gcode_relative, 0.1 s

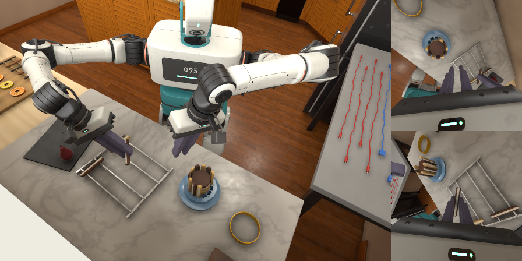R 443 -151 1008, -8 51 -86, 25 -82 -51, 14. L 457 25 1084, 0 -28 -96, 61 -76 22, 17. Base. Camera 812 98 1618, -63 -6 -77, -15 99 5

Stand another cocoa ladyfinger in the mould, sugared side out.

T1 G91 G1 X-2.8 Y8.0 Z3.4 A0.7 B5.6 C-8.9 S9.8
T2 G91 G1 X-4.8 Y-7.2 Z5.8 A-1.4 B-1.4 C-4.6 S16.7
